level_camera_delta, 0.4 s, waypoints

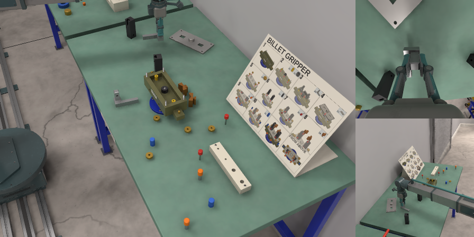R -77 944 1433, 0 100 0, 24 0 -97, 18. Base. Camera 1027, 0 73 69, 100 0 0

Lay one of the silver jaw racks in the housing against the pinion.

R500429463500478501492
